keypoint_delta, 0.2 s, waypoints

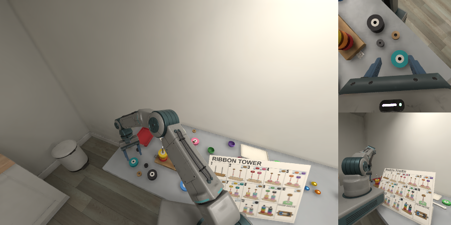R -218 713 419, 23 88 -41, -88 0 -48, 70. Base. Camera 780, 0 65 76, 100 0 0

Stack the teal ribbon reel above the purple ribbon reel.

R490507492500501500500500500 B500500500
